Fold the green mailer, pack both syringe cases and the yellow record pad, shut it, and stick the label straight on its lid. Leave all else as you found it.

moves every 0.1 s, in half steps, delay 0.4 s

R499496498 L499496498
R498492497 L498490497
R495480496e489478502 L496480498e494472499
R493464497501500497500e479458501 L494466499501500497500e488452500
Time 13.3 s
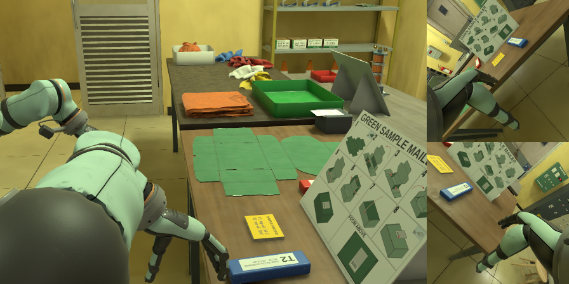C520 R486597372500600500599500514080t513490603i518589604m503590605e472537296 L433601468500600500401500486081t513510603i518411604m503411605e343587462

R493452497e476446504 L492454495e488440503
R493448497e475444502 L492448495e493434507
R498446497e477446501 L499444498e498436508
R502452499e481454500 L502452499e501444509
R502460499e485458503 L501458497e498452508
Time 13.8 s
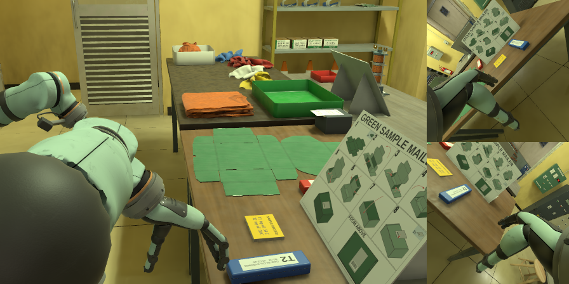C520 R486592372501600500599499514080t513490603i518589604m503590605e469531296 L433597468501600500401501486081t513510603i518411604m503411605e341581462

R501460497e485456503 L499458498e497452507
R498456497e482454502 L498454497e497448507
R498456497e485458503 L498456497e499452506
R499462498e488462503 L499462498e500456507
R501460497e486458504 L501458497e500454507
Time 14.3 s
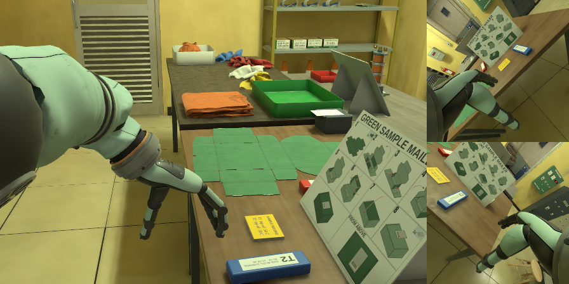C520 R485578372501600500599499514080t513490603i518589604m503590605e462517296 L433583468501600500401501486081t513510603i518411604m503411605e340565463

R501456497e483456504 L501454497e502452506
R499464498e488462503 L499462498e502458506
R499466498e489464505 L499464498e502460506
R501464497e489462505 L501464497e502458506
R501476497501500502500e492470505 L501474497501500502500e503466505
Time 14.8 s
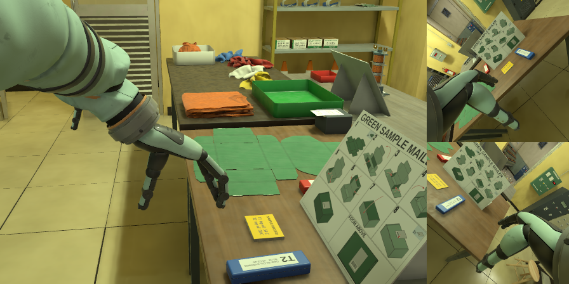C520 R485566372501600500599499514080t513490603i518589604m503590605e458504296 L433571468501600500401501486081t513510603i518411604m503411605e339551465

R501490497e495484508 L501486497
R501498497
R501496497500500500500
hold
hold
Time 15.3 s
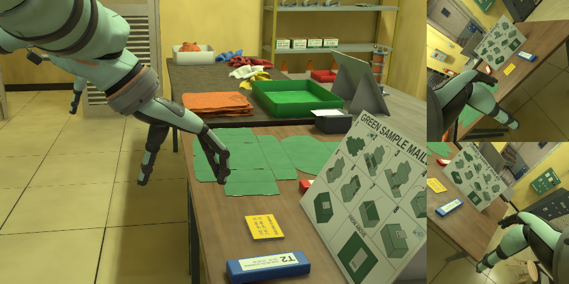C520 R485559372500600500599500514080t513490603i518589604m503590605e454493297 L433564468500600500401500486081t513510603i518411604m503411605e339540467

hold
R494496499501500502500
R488504503505500508500
R476514511514502517500e509512496
R462520518520504527500e515518493
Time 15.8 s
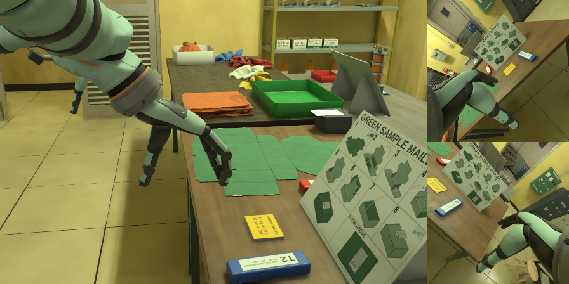C520 R486559372500600500599500515080t513490603i518589604m503590605e454493297 L433564468500600500401500486081t513510603i518411604m503411605e340539467

R445522526528504539500e522528486
R429518534538508551500e526534481
R416508540546514563500e531546475
R411490543551518574500e533552469
R411468546554524587500e533560467
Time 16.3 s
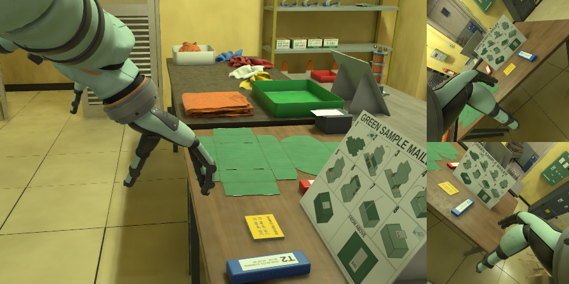C520 R479563377483598512598515513080t513490603i518589604m503590605e456495296 L433564468500600500401500486081t513510603i518411604m503411605e339539467

R420438542557532599500e533568459
R439408535558540608500e532574450
R469384522558546618500e527582446
R507372503556550626500e522588445
R552374481552552635500e516596440
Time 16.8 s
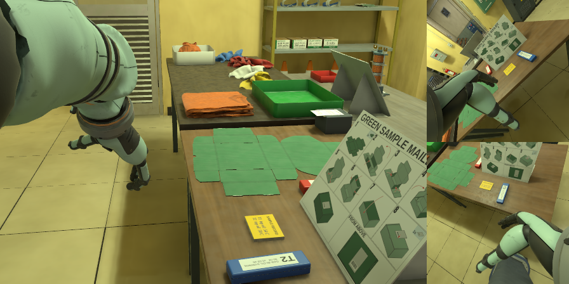C520 R454559391435551557570569517080t513490603i518589604m503590605e464507289 L433564468500600500401500486081t513510603i518411604m503411605e339539467

R593390456547554641500e507598438
R624420431543554646500
R642460410541554647500
R646506391536552646500e481594434
R634548379532548644500e472594435
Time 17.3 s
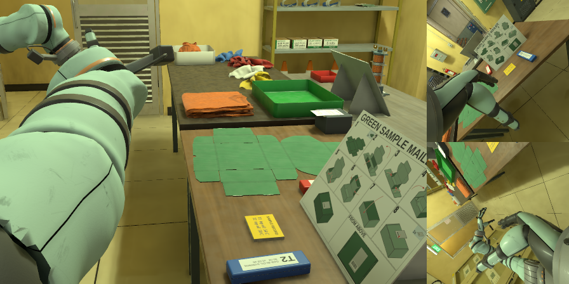C520 R458525394478448583481586548080t513490603i518589604m503590605e470527274 L433564468500600500401500486081t513510603i518411604m503411605e339539467

R609586374527546640500e464584437
R576612372522546633500e458574439
R541626373518544627500e455566441
R508628380513540618500e452556445
R478624390508536607500e450546449
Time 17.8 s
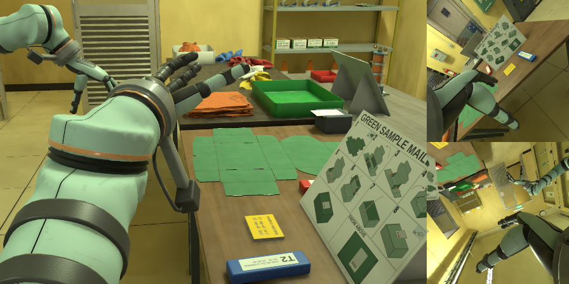C520 R499526365584476549450500587080t513490603i518589604m503590605e466551255 L433563468500600500401500486081t513510603i518411604m503411605e339539467

R455612398503534596500e448536453
R440598408497530588500e451528458
R432580418494524575500e456520462
R429564427492520565500e459514467
R432550437491518556500e465510472
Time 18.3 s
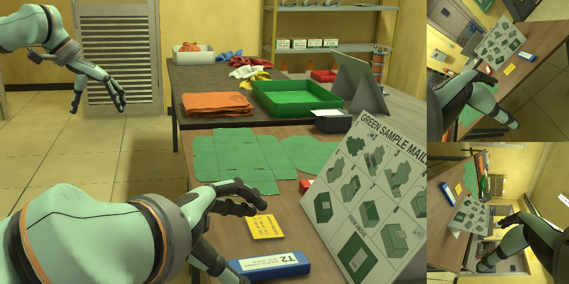C520 R503564332570569519512463592080t513490603i518589604m503590605e453567238 L433564468500600500401500486081t513510603i518411604m503411605e339539467

R439538447492514546500e470506479
R449526459492510536500e476502482
R460516468493506526500e485498488
R471510478495504518500e490500492
R485504488497502509500e496498498
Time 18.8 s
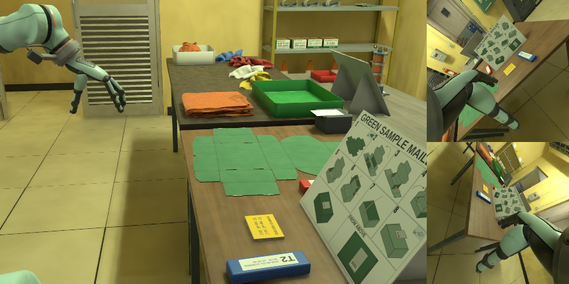C520 R484584311518598505548487587080t513490603i518589604m503590605e440574228 L433563468500600500401500486081t513510603i518411604m503411605e339539467

Re501496502
hold
hold
hold
hold
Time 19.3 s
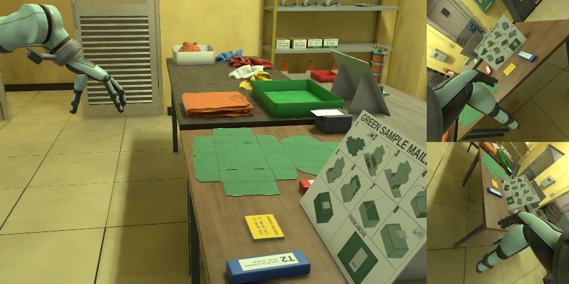C520 R475588305500600500553500585080t513490603i518589604m503590605e435574225 L433563468500600500401500486081t513510603i518411604m503411605e340539467

R496496498
hold
R498496497
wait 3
B500502500
B501506500
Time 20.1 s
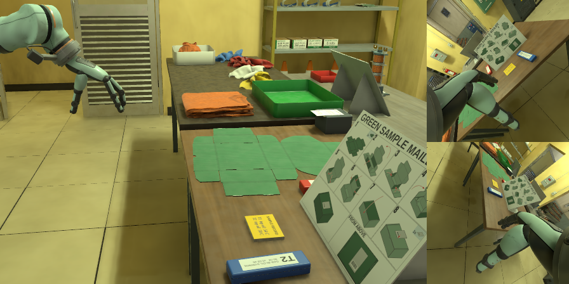C520 R475588305500600500553500585080t513490603i518589604m503590605e435574224 L433563468500600500401500486081t513510603i518411604m503411605e339539467

B503510499
B504515499
B504520499
B505524499
B506529499
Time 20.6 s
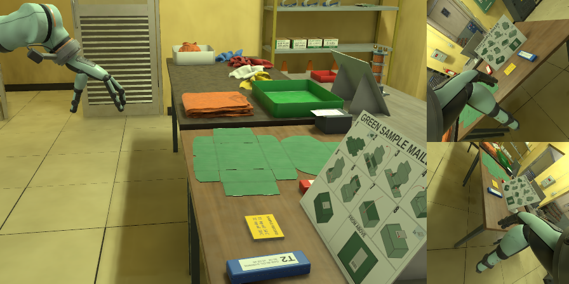C520 R475588306500600501553499585080t513490603i518589604m503590605e435574225 L433563469500600501401500486081t513510603i518411604m503411605e339539468

B507533499
B509537498
B510541498
B510545498
B511548498
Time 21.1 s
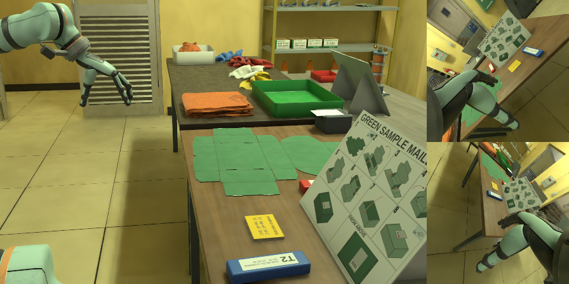C520 R476588319500600501553500585080t513490603i518589604m503590605e435574237 L435563482500600500401500486081t513510603i518411604m503411605e341539480

B511552497
R497496502 B512555497
B513558497
B514560497
B514562497
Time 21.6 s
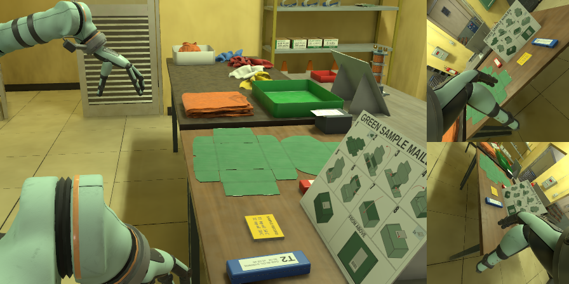C520 R478588344500600500554500584080t513490603i518589604m503590605e437574261 L438563507500600500401500487081t513510603i518411604m503411605e344539505

B514565497
B515567497
B515568497
B515570497
B516570497
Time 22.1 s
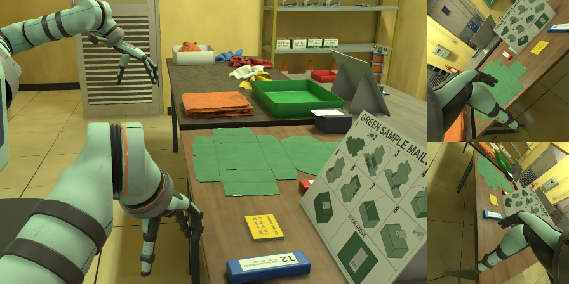C520 R481588377500600500555500583080t513490603i518589604m503590605e439574294 L443563541500600500401500488081t513510603i518411604m503411605e349539539

B516571497
B516571497
B516571496
B516570496
B516570497
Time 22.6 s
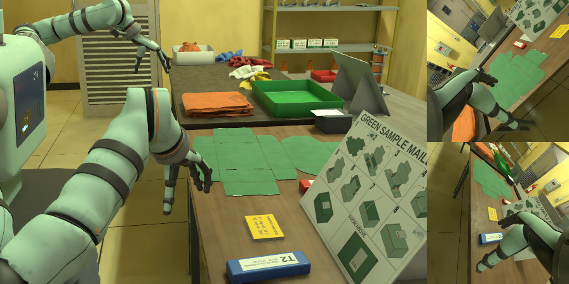C520 R484588416500600500556500583080t513490603i518589604m503590605e441574333 L448564580500600500401500489081t513510603i518411604m503411605e354539578

B516569497
B515567497
B515566497
B514565497
B514562497
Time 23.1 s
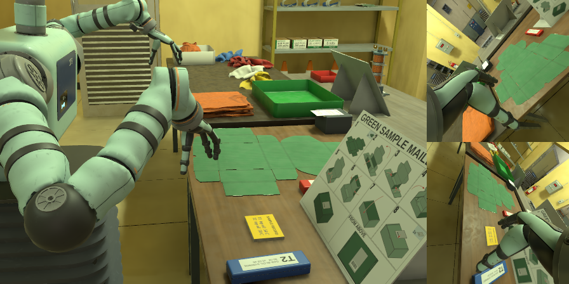C520 R489588455500600500557500582080t513490603i518589604m503590605e444574372 L455563620500600500400500491081t513510603i518411604m503411605e361539619

B513559497
B513557497
B512554497
B511550498
B511547498
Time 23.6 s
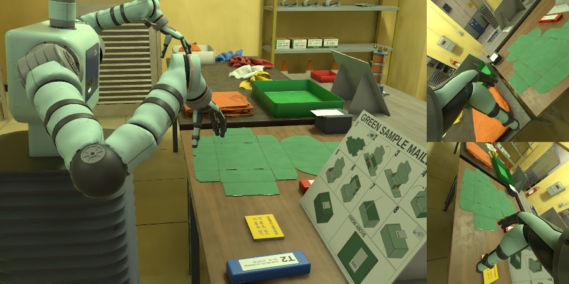C520 R493588491500600500558500581080t513490603i518589604m503590605e448574409 L461564656500600500400500492081t513510603i518411604m503411605e367539656

B510544498
B509540498
B508535498
B507531499
B506527499
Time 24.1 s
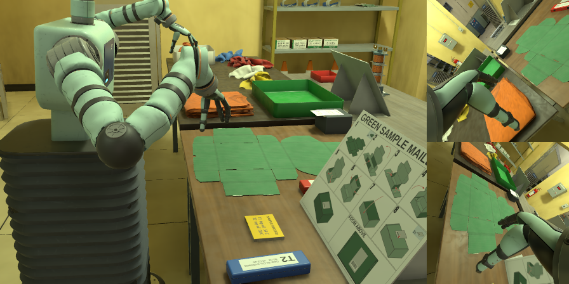C520 R496588516500600500559500581080t513490603i518589604m503590605e451574438 L466564682500600500400500493081t513510603i518411604m503411605e373539687

B505523499
B504518499
B503513499
B502509499
hold
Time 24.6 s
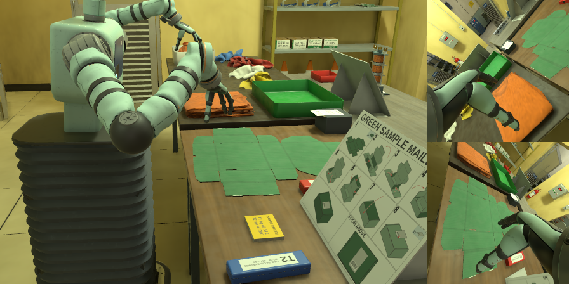C520 R499588535500600500559500581080t513490603i518589604m503590605e453574457 L470564701500600500400500493081t513510603i518411604m503411605e376539706

hold
hold
hold
hold
hold
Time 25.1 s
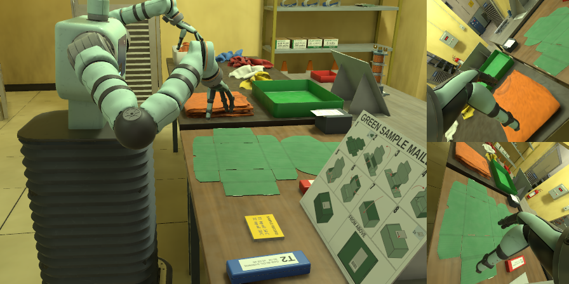C520 R500588541500600500560500580080t513490603i518589604m503590605e453574464 L471564707500600500400500494081t513510603i518411604m503411605e378539713

Lm500502500
Li498500500m500517498
Li496500500m500540486
Li496500500m501548466
Li497500500m502535461
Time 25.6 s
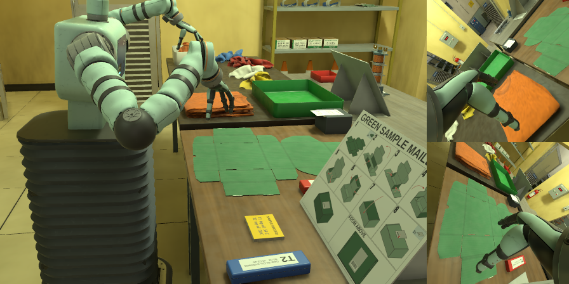C520 R500588541500600500560500580080t513490603i518589604m503590605e454574464 L471563707500600500400500494081t513510603i518411604m503411605e378539713

Lm502515471
Lm501503487
hold
Lm500500498
Rm500498500 Lm500500499
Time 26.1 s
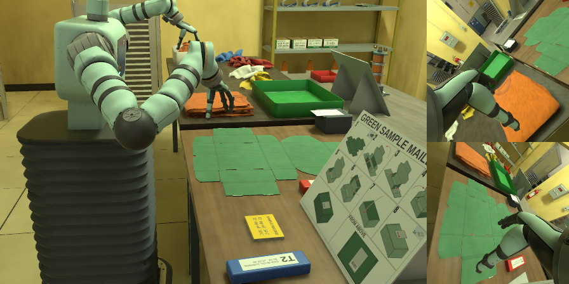C520 R500588541500600500560500580080t513490603i518589604m503590605e454574464 L471563707500600500400500494061t513510603i514411604m505462570e378539713

Ri498500500m500483498
Ri496500500m500460486
Ri496500500m501452466
Ri497500500m502465461
Rm502485471
hold
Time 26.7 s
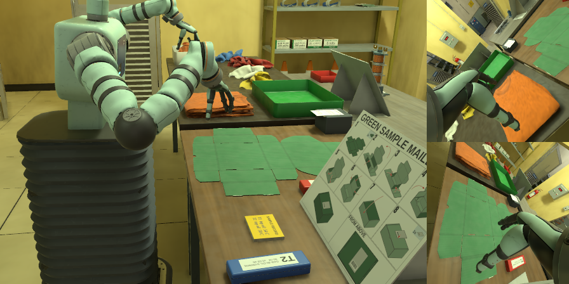C520 R500588541500600500560500580080t513490603i517589604m503580605e454574464 L471563707500600500400500494061t513511603i513411604m505463562e378539713

hold
R533518503496508493500m500500498 L514528481501512490500e507540503
R568542506493516485500t500502501i500498501 L533562462500526478500t500497501i500502501e507572503
R588556507492520484500t500508501i500492501e511528521 L545582456499536472500t500495501i500504501e506582498
R595564507491520482500t500511498i500489497e514558555 L549590451498540468500t500493501i500507501
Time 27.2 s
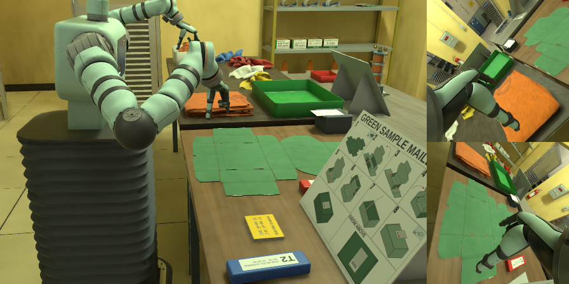C520 R500588541500600500560500580060t513489603i513589604m505537564e454574464 L471563707500600500400500494061t513511603i513411604m505463562e378539713

R598570503491514479500t500512494i500488492e509580568 L558588446498538471500t500492498i500510495
R595574500494506480500i500491489 L566582443498536475500t500490492i500509490
R598570496498500482500i500492488 L576570441502532482500t500488487i500507488
R598568493501496483500t496498492i500490493 L584562438507526488500t500490488i500508489e589552502
R594568491502492484500t499496490i501490496 L589554435510522493500t500489492i500510494e605550496
